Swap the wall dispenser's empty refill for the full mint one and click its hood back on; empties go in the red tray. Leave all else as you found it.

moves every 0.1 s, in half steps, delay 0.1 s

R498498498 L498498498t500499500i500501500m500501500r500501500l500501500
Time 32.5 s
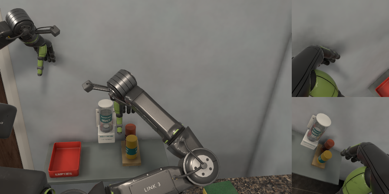C532 R488646449499600501510499599096t515488623i521606624m504606625r487607622l472604602e539634383 L413623498499600500490500401096t515512623i521394624m504394625r487393622l472396602e352610438

L503502492500500498500t500489501i500512501m500512500r500512500l500509505
L511506485501500492500t500491501i500513501r500512500l500508504
L526516476499498486500t500493501i500506500m500510500r500510500
L543526467498498480500t500495500i500503500l501504502
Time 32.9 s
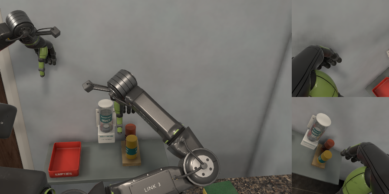C532 R488646449499600501510499599096t515488623i521606624m504606625r487607622l472604602e539634383 L415624496503600500490500401082t515503624i521407625m504405625r487404622l472405607e351611438

L559534466498498474500t500490501i500504501
L568540471498498470500t500497500i500502500m500501500r500501500
L573544483496498468500t500492501i500505500m500504500
L576546500496498468500t500502500i500499500m500501500
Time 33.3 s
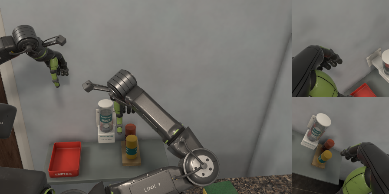C532 R488646449499600501510499599096t515488623i521606624m504606625r487607622l472604602e539634383 L429633490523597499492501400072t515496625i521410626m504408625r488407622l473407608e350616441

L573550514496500468500i500498500
L566554525498500470500
L558552532498498470500m500499500
L548550534498498472500
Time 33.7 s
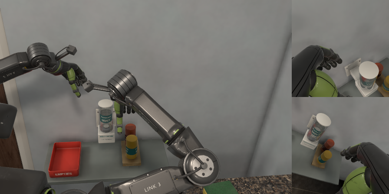C532 R488646449499600501510499599096t515488623i521606624m504606625r487607622l472604602e539634383 L446644494544590497492500400073t515497625i521408626m504409625r488407622l473407608e354627445

L532542528498498478500
L521530520499498486500
L509514511501498492500
hold
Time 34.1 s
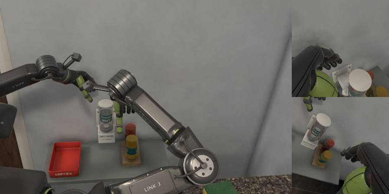C532 R488646449499600501510499599096t515488623i521606624m504606625r487607622l472604602e539634383 L454652499556583496493499400074t515498625i521408626m504408625r488407622l473407608e357636447

L496498500
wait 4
L496496496
hold
L496496498
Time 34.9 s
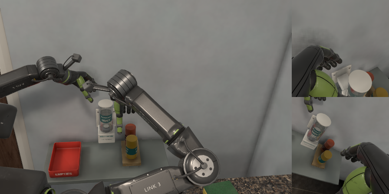C532 R488646449499600501510499599096t515488623i521606624m504606625r487607622l472604602e539634383 L454653500557582496494500400074t515498625i521408626m504408625r488407622l473407608e357636448

hold
hold
L502506498
L508516499
L514532497500500498500
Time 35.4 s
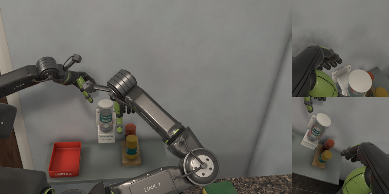C532 R488646449499600501510499599096t515488623i521606624m504606625r487607622l472604602e539634383 L454654500557582496494500400074t515498625i521408626m504408625r488407622l473407608e357637448

L522542498
L528550498
L530550498
L528546498
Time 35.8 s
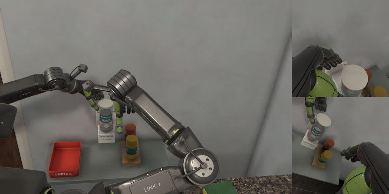C532 R488646449499600501510499599096t515488623i521606624m504606625r487607622l472604602e539634383 L460663500557582496494500400074t515498625i521408626m504408625r488407622l473407608e360641448

L524534496
L514522495
L506512496
hold
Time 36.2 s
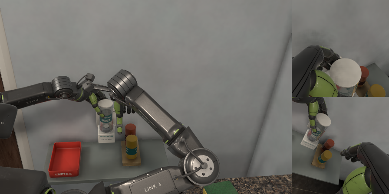C532 R488646449499600501510499599096t515488623i521606624m504606625r487607622l472604602e539634383 L465671499557582496494500400074t515498625i521408626m504408625r488407622l473407608e365645448

hold
hold
Rt500511501i500489501m500488500r500488500l500491504 Lt500491500i500511500m500512500r500512500l500510501
hold
Rt500513501i500487500m500488500r500489500l500494503 Lt500492500i500510500m500512500r500512500l500514501
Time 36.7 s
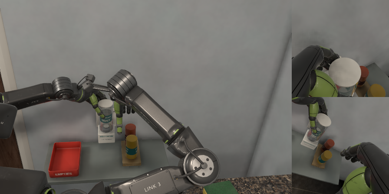C532 R488646449499600501510499599096t515491624i521602625m504603625r488603622l472602604e539634383 L465671499557582497494500400069t515496625i521411626m504411626r488411622l473410609e365645448

Rt500506500i500497500m500499500r500495500l501496502 Lt500492500i500511500m500512500r500512500l500513500
Rt500511501i500495501m500497500r500494500l501494503 L498498500t500503500i500502500m500506500r500509500l500508500
Rt500504500i500495500m500495500r500496500l500493502 Lt500489499i500505499m500502499r500502500l500499500
Rt500503500i500497500m500495500r500496500 Lt501472496i499511498m500504498
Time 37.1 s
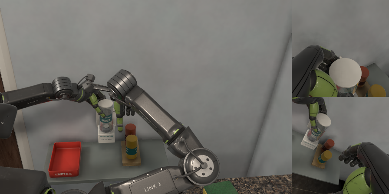C532 R488646449499600501510499599073t515505625i521591626m504594625r488591622l473593608e539634383 L465671500557582497494500400054t515491625i521421626m504423626r488427622l473427609e365645448

Ri500498499m500495500 Lt503461491i499517496m500507497
Rt500511500i500496500 Lt503464492m500509498
Rt500499500i500500499m500499500 Lt503462490i500524495m501515497r500504500l500505500
Rt500497500i500501500m500499500l501500501 L498494498t503464490
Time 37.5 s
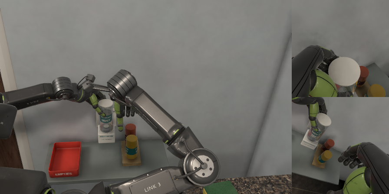C532 R488646449499600501510499599061t515510625i521586625m504587625r488587622l472588609e539634383 L465671499557582497494500400051t515486625i521419625m504420625r487425622l473423609e365646448

L498490498
L498476498
L498460498
L498438498
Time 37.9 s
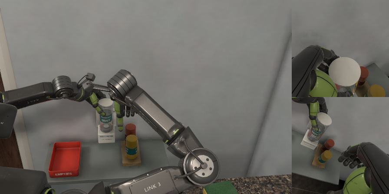C532 R488646449499600501510500599064t515507625i521587625m504586625r488587622l473589609e539634383 L465669500557582496494500400051t515487625i522420625m504421626r487429622l473428609e365644448

Rl500501500 L498418498
R496498506 L498400498
R493500519502502504500 L496394496
R489504543501504510500 L492394495
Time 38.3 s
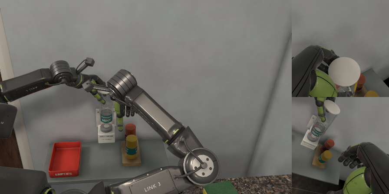C532 R488646449499600501510499599064t515507625i521587625m504586625r488587622l473589609e538634384 L465653500557582496494500400051t515487624i522420625m504421626r487429622l473428609e368635446

R483508569503506516500 L484398497e516432479
R479510589504506522500 L468406496e494428477
R479510599504508524500 L448412492e475440482
R476510603504508524500 L430416491
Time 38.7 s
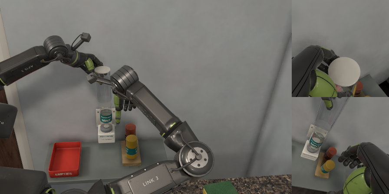C532 R485648464488599502514499599064t515507625i521587625m504586625r488587622l473588609e536635391 L462631499557582496494500400051t515487624i522420625m504421626r487429622l473428609e369621442

R474512602506508525500 L421422488
R475518598506508525500 L415426488
R475524588506508523500 L413430487
R479524567505508518500 L415432488
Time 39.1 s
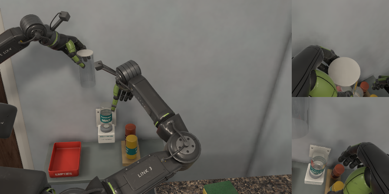C532 R479651486470595506520500598064t515507625i521587625m504586625r488587622l473588609e529637403 L446614497558581497494500400051t515487624i522420625m504421626r487429622l473428609e359613440

R483520543503506512500 L419434486
R488512521504504506500 L431444487
L451460490
L472476494500500502500
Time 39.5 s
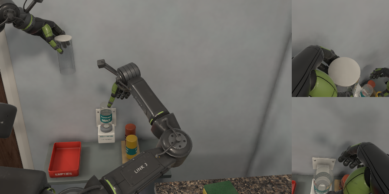C532 R475656497461592509524501597064t515507625i521587625m504586625r488587622l473588609e526641408 L429601495558581497494500400051t515487624i522420625m504421626r487429622l473428609e349608437

L488490499
hold
hold
hold
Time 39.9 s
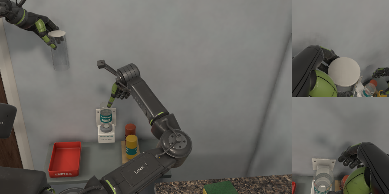C532 R476656497461591510524500597064t515507625i521587625m504586625r488587622l473588609e526641408 L426598495557582497494500400051t515487624i522420625m504421626r487429622l473428609e348607436

hold
hold
R496494496
hold
hold
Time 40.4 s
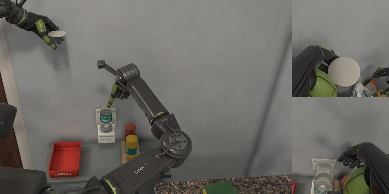C532 R475656497461592510524500597064t515507625i521587625m504586625r488587622l473588609e526641408 L426598495557582497494500400051t515487624i522420625m504421626r487429622l473428609e348607436

R496496498
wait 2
R494504498
R490516499
R486532501
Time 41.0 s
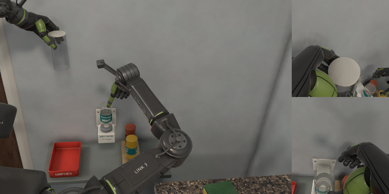C532 R475656497461591510524500597064t515507625i521587625m504586625r488587622l473588609e526641408 L426598495557582497494500400051t515487624i522420625m504421626r487429622l473428609e348607436

R480548502 Lt504463490m500516495
R476552502
R476548500e498514504
R482534501
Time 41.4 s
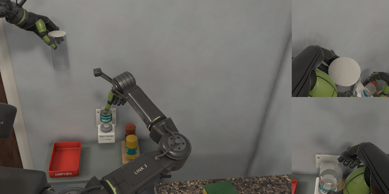C532 R471666498461592510524500597064t515507625i521587625m504586625r488587622l473588609e526645409 L426598495557582497494500400051t516487625i522420625m504422625r488429622l473428609e348607436

R488520499
R492508499
hold
R498498498
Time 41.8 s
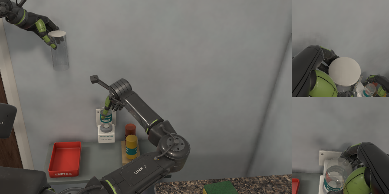C532 R469672498461592510524500597064t515507625i521587625m504586625r488587622l473588609e525646409 L426598495557582497494500400051t516487625i522420625m504422625r488429622l473428609e348607436

hold
Ri500497500m500498500r500498500
Rt500510500i500488500m500488500r500488500l500490500
Ri500488500m500488500 Lt502463490m501515496
Rt500509500i500488500m500488500r500488500l499492499
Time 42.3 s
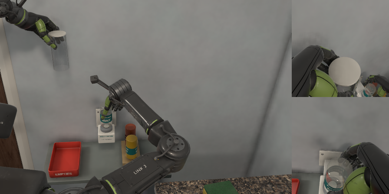C532 R469672498461592510524500597058t515509625i521582625m504582626r488583622l473585610e525646409 L426598495557582497494500400051t516487625i522420625m504422625r488429622l473428609e348607436

Rt500510500i500488500m500489500r500488500l499492499
Rt500502499i500499499m500500499r500495500l500494500
Rt501510498i500499499
Rt501516497i500497499m500500499
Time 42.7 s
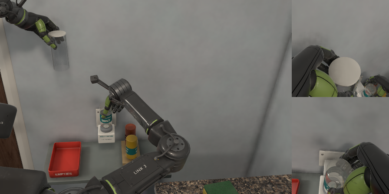C532 R469672498461591510524500597044t515514625i521573626m504572626r488568622l472573609e525646409 L426598495557582497494500400051t516487625i522420625m504422625r488429622l473428609e348607436

Rt501513498i499494499m500497499
R498492498t501513498i499489498m500493499r500498500l500497500
R498484498m500492498r500497500
R496470498t501513498
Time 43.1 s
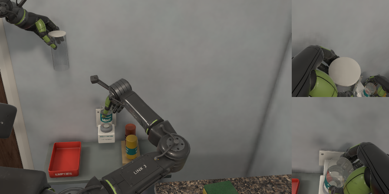C532 R469671498461592510524500597043t515517624i521576625m504574625r488569622l473571609e525646409 L426598495557582497494500400051t516487625i522420625m504422625r488429622l473428609e348607436

R492462497
R480464495
R467472489
R449488484 Lt501463490
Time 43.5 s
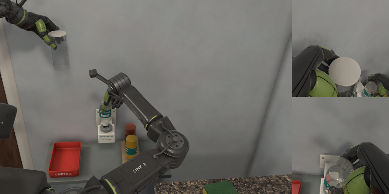C532 R467665498461591510524500597042t515517624i521575625m504573625r488567622l473569609e524643410 L426598495557582497494500400051t516487625i522420625m504422625r488429622l473428609e348607436

R431506479
R420526476
R414540475
R414550475
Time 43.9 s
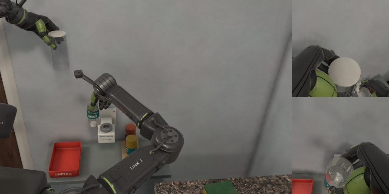C532 R454666494461592510524500597042t515517624i521575625m504573625r488567622l473569609e520643414 L426598495557582497494500400051t515487624i522421625m504422625r488429622l473428609e348607436

R416556476
R422564476
R429570479
R441572482
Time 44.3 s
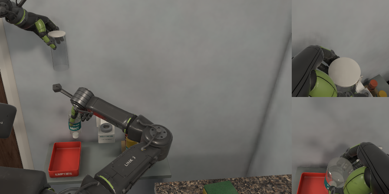C532 R436679490461592509524500597042t515517624i521575625m504573625r488567622l473569609e513647421 L426598495557582497494500400051t515487624i522421625m504422625r487429622l473428609e348607436

R453570484
R469558488
R484542493
R494522498
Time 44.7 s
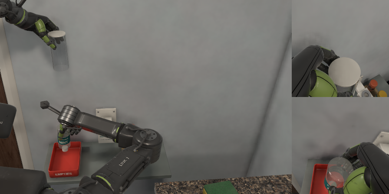C532 R425694487461592509524500597042t515517624i521575625m504573625r488567622l473569609e507655425 L426598495557582497494500400051t515487624i522421625m504422625r487429622l473428609e348607436

Rt500514498m501495499
R500498498
Lt504463490i498523495
hold
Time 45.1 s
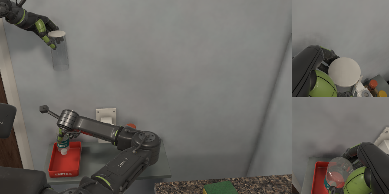C532 R424697487461592509524500597042t515517624i521575625m504574625r488567622l473569609e507656425 L426598495557582497494500400051t515487624i522421625m504422625r487429622l473428609e348607436

hold
hold
R502498500
hold
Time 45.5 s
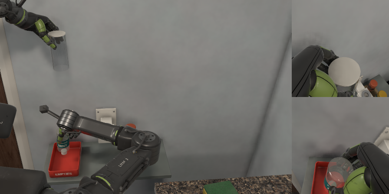C532 R424697487461592509524500597043t515517624i521575625m504574625r488567622l473569609e507656425 L426598495557582497494500400051t516487624i520421625m504422625r487429622l473428609e348607436

hold
R500508498
R500520498
R500534496
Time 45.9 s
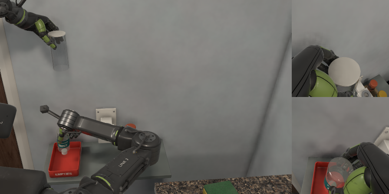C532 R425698487461592509524500597043t515517624i521575625m504574625r488567622l473569609e507657425 L426598495557582497494500400051t516487624i520421625m504422625r487429622l473428609e348607436

R498542498
R498540498
R498530498 Lt502463490
R500518498
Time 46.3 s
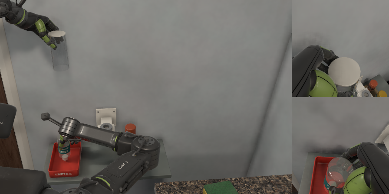C532 R425707487461592509524500597043t515517624i521575625m504574625r488567622l473569609e507661425 L426598495557582497494500400051t516487624i520421625m504422625r487429622l473428609e348607436

R500506498
R500506498500500500500
hold
hold
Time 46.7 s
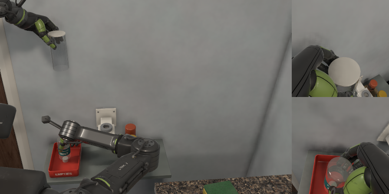C532 R425709487460591510524500597042t515517624i521575625m504573625r488567622l473569609e507663424 L426598495557582497494500400051t516487624i520421625m504422625r487429622l473428609e348607436

R502504498t500511499i500493499m500496499
Rt500504500i500498500m500499500
Rt500499500i500501500m500501500r500501500l500501500
Rt500497500i500503500m500504500r500504500l500504500 Lt501463490
Rt500495500i500505500m500505500r500506500l500506500
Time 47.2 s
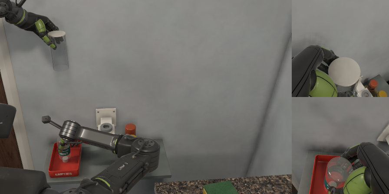C532 R425709487460591510523500597044t516515625i521575625m504574625r488567622l473569609e507663424 L426598495557582497494500400051t516487624i520421625m504422625r487429622l473428609e348607436

R500496498t500490500i500511500m500512500r500519500l500518500
R502490496t500493500i500508500
R506480496t500497500m500506500 L498496496
R513464493
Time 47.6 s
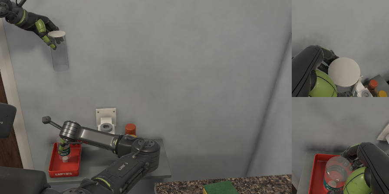C532 R425709487461591509524500597063t515507625i521585625m504585625r488584622l472587610e507663424 L426598495557582497494500400051t515487624i520421625m504422625r487429622l473428609e348607436

R523448492
R535436487500504500500
R548432482500506500500
R560438478500508500500e542462469
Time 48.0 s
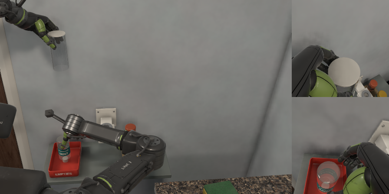C532 R430699485461591510525500597064t515507625i521586625m504586625r488587622l472589609e512657422 L426598495557582497494500400051t515487624i520421625m504422625r487429622l473428609e348607436

R574446479500510500500e551466458
R586456480500512500500
R592468483500512500500
R595480487500512500500
